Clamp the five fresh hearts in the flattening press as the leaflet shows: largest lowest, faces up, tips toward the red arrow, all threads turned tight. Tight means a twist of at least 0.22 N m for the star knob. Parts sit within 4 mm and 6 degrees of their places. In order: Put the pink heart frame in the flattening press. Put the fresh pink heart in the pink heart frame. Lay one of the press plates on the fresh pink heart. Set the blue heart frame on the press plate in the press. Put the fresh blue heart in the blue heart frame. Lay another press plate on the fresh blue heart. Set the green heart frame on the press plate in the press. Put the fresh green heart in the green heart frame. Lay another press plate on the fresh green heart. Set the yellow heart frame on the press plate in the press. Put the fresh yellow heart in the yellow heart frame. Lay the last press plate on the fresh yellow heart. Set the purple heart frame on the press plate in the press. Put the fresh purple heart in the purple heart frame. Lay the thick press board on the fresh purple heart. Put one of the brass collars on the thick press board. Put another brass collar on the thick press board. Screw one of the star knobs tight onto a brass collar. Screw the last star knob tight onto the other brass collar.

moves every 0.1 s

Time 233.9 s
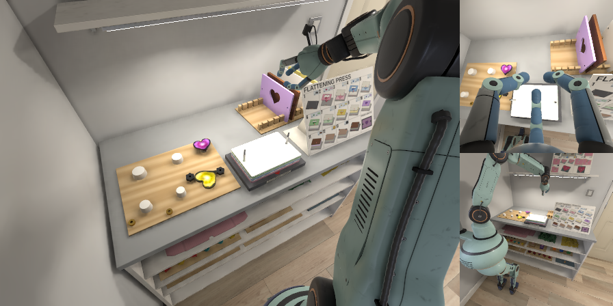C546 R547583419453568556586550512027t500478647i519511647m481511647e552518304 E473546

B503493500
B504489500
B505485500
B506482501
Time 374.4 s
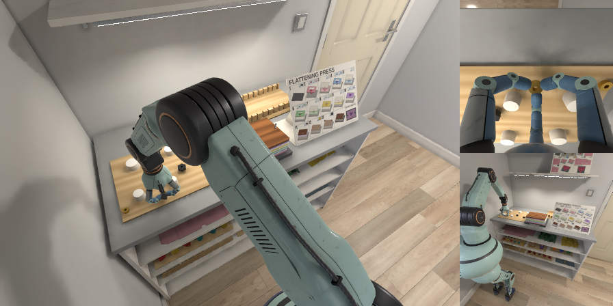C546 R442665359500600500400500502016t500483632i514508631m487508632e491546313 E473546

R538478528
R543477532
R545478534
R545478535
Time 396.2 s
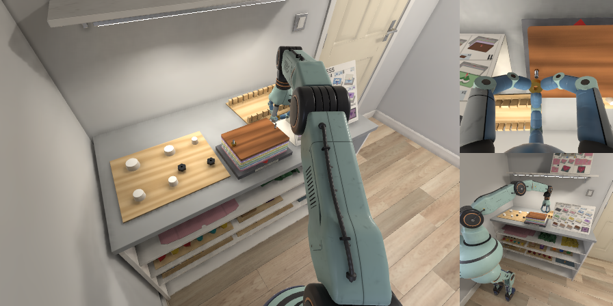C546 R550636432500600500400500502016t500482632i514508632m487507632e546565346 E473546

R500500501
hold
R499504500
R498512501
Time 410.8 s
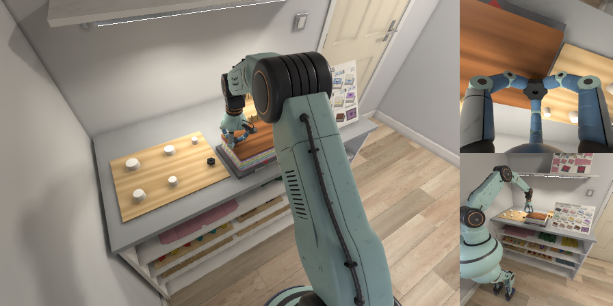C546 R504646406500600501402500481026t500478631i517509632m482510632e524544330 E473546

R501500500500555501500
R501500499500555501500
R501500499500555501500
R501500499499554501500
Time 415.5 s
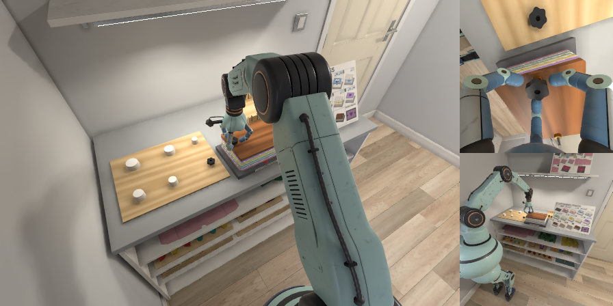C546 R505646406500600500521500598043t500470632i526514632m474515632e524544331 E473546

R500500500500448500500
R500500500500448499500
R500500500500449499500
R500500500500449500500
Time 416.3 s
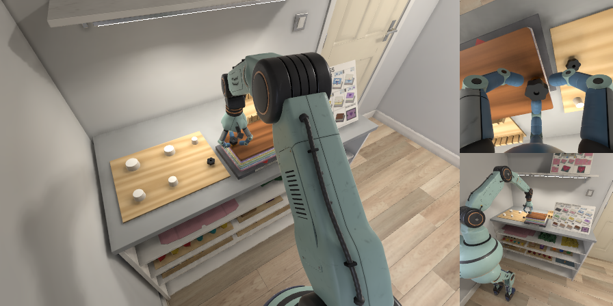C546 R505646406500600500405500530043t500470632i526514632m474515632e524544331 E473546

R500500500500448500500
R500500500501448500500
R500500500501449500500
R500500500500449499500
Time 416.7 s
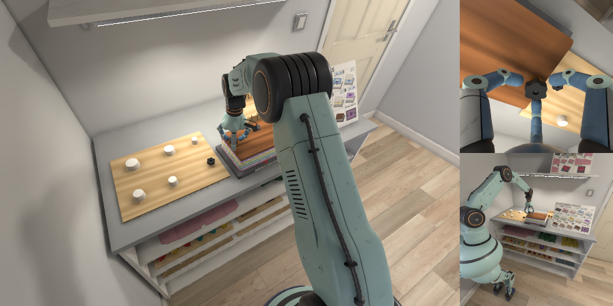C546 R505646406500600500412500453043t500470632i526514632m474515632e524544330 E473546

R500500500500449499500
R500500500500449500500
R500500500500449500500
R500500500501452499500
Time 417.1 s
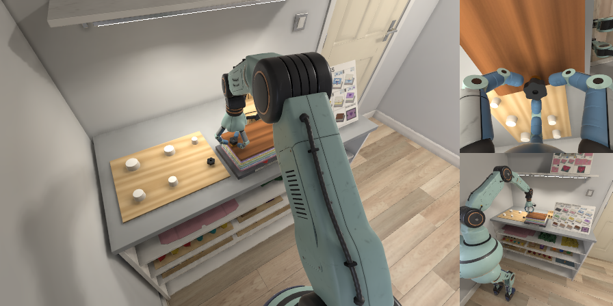C546 R505646406500600500470500404043t500470632i526514632m474515632e524544331 E473546

R500500500501470500500
hold
R500500500500499500500
hold
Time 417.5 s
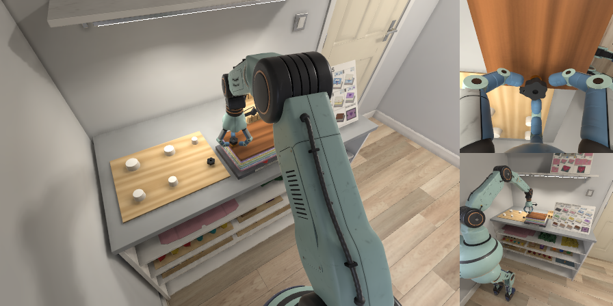C546 R504646406500600501507501400043t500470632i526514632m474515632e524544330 E473546

Rt500506500i496498500m504498500
hold
Ri496498500
Rt500499500i496498500m504498500
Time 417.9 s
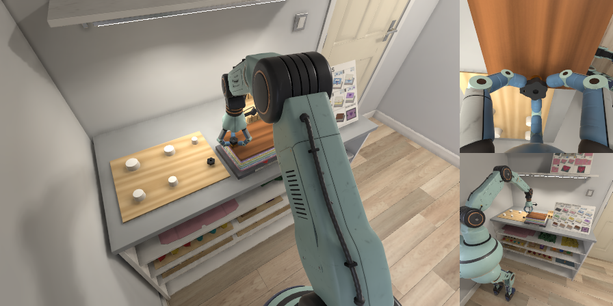C546 R504646406500600501506501400035t500475632i522512632m478513632e524544330 E473546

Rt500498500i496498500m504498500
Ri496498500
Ri499500500m500499500
Rt500503499i496498498m503498498
Rt500506498i493496496m507496496
Rt500508497i490495494m509495495
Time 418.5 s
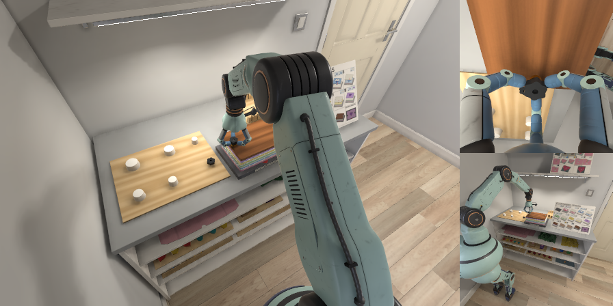C546 R504646406500600501506501400031t500475632i520511632m480511632e524544330 E473546

Rt500505498i492496496m507496496
R500500500i493497496
R500500500500504500500
R500500500500522500500
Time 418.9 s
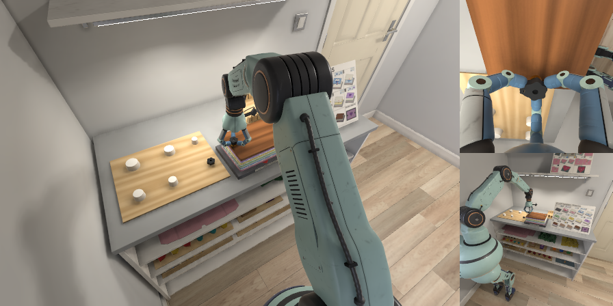C546 R504646406500600501506501400029t500476632i519511632m481511632e524544330 E473546

R500500500499541500500
R500500500499549501500
R500500500500552501500t500505497i492496495m508496495
R500500500500552500500t500506497i491495494m509495495
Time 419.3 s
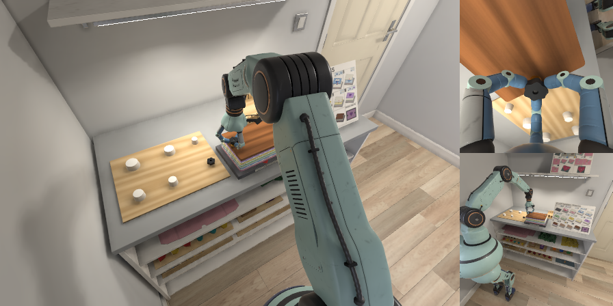C546 R504646406500600500439500421029t500476632i519511632m481511632e524544330 E473546

R500500500499552501500m510495494
R501500500499552501500
R501500500499551501500
R501500500500551500500
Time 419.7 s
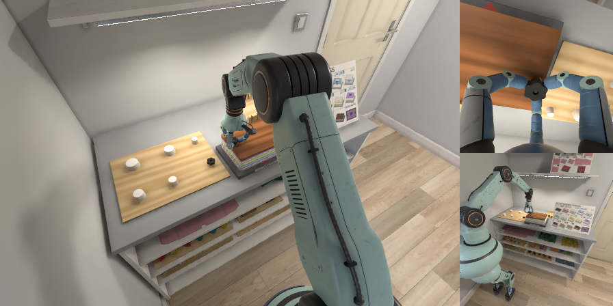C546 R504646406499600500401499487029t500477631i519511632m481511632e524544331 E473546

R501500499500552500500
R501500499499552501500
R501500499499551501500
R501500499500552501500
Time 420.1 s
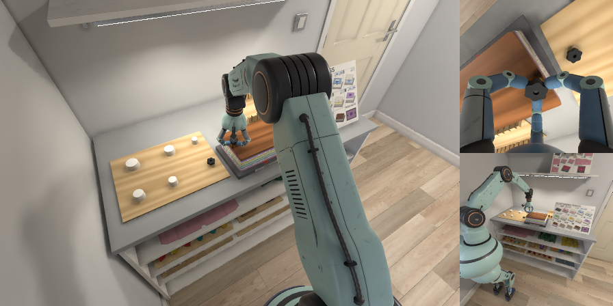C546 R504646406500600500421500561029t500477631i519511632m481512632e524544331 E473546

R501500499500551501500
R501500499499551501500
R501500499499552501500
R501500499500552501500
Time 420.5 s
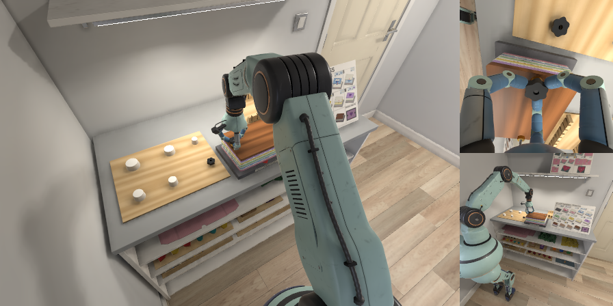C546 R504646406499600500478500598029t500477631i519511632m482512631e524544331 E473546

R501500498500551501500
R500500498500552501500
R500500499499552500500
R500500499499551500500t500504498i489495494m508493495
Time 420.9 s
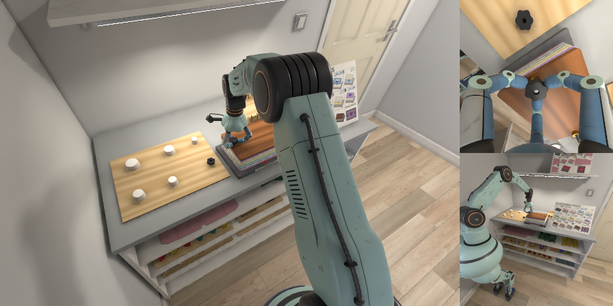C546 R504647406499600500561500579029t500477631i520511632m482512631e524544331 E473546

R500500498500551501500
R500500498500552501500
R500500498500552501500
R500500499500552500500m509495495
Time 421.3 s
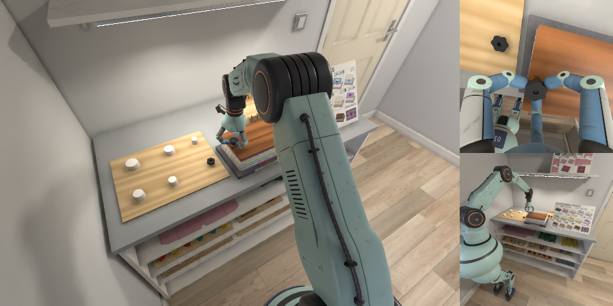C546 R505647406499600501599501512029t500477631i519511632m482511631e524544330 E473546

R500500499499551500500
R499500499499551501500
R499500499500552501500
R499500499500551500500
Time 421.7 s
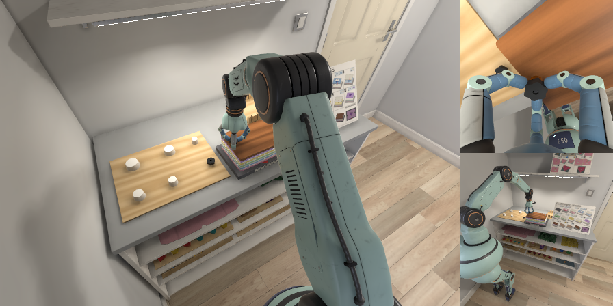C546 R504647406499600501579501439028t500476631i519511632m482511631e524544331 E473546

R499500499500548500500
R500500499500530500500
hold
R500500500500502500500
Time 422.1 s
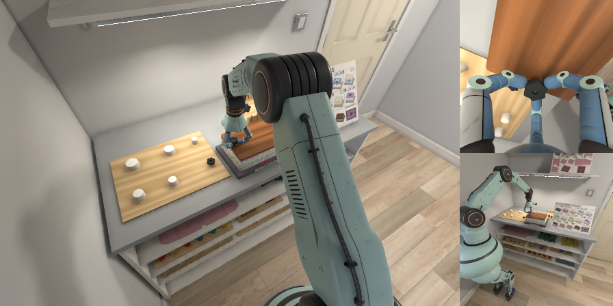C546 R505647406500600501543501410028t500476631i519511632m482511631e524544330 E473546

Rt500503499i493498497m506498498
hold
Rt500502499i495498498m504498498
Rt500501499i498499499m502499499
Rt500499500i501500500m499500500
Rt500497500i503501500m498501500
Rt500495500i504502499m496502499
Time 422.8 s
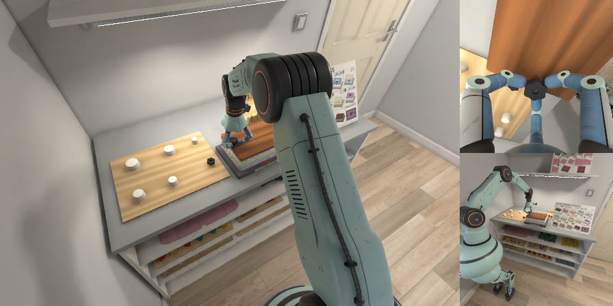C546 R505647406500600501543501410031t500475632i520511632m480511632e524544330 E473546

Rt500495501i505504500m494503500
Rt500497501
Rt500500501i503502501m497502501
R500500500500496500500
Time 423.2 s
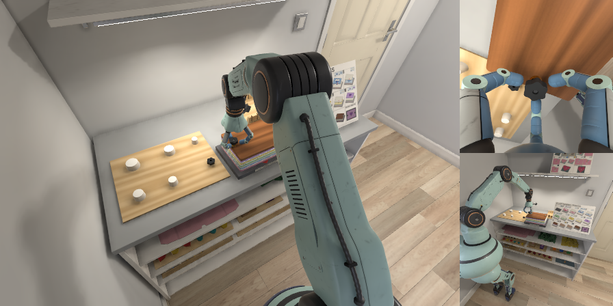C546 R505647406500600501543501410043t500470633i525515632m475514632e524544330 E473546

R500500500500478500500
R500500500500459499500
R500500500500450499500
R500500500500449499500
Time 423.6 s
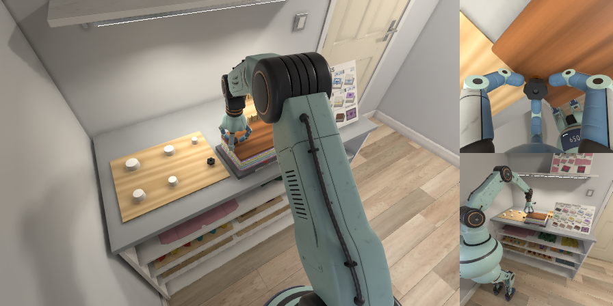C546 R505647406500600501582500443043t500471633i526515632m475515632e524544331 E473546

R500500500500449500500
R500500500500449500500
R500500500500449499500
R500500500500449499500
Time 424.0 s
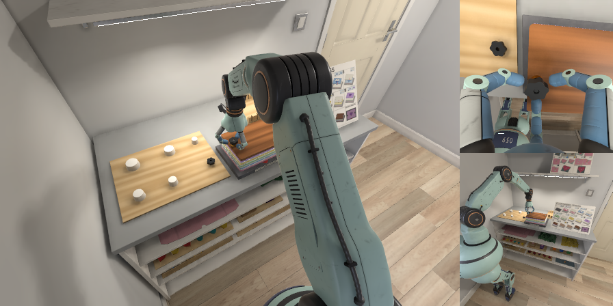C546 R505647406500600500598500518043t500471633i526515632m475515632e524544331 E473546

R500500500500448500500
R500500500500448500500
R500500500500448499500
R500500500501448499500
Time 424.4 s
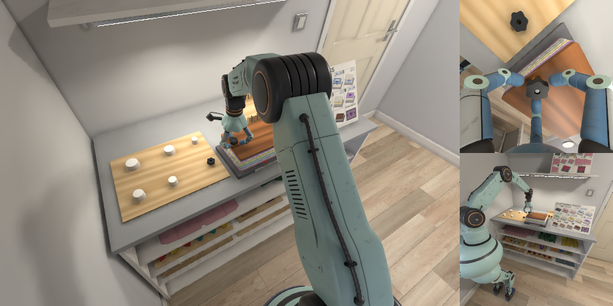C546 R504647406500600500556500583043t500471633i526515632m475515632e524544331 E473546

R500500500500449500500
R500500500500449499500
R500500500500448499500
R500500500500448499500
